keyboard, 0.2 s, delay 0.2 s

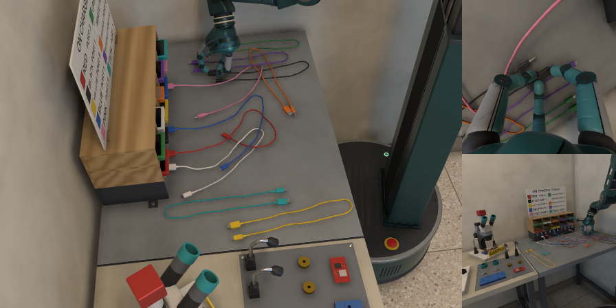R -107 1041 1152, -25 97 -4, -48 -9 87, 22, tips 0 -14 152, 27 16 153, -11 6 152. Base. Camera 1058, -5 78 62, 100 6 0

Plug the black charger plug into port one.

> f1 l3 z5 middle -3 2 0
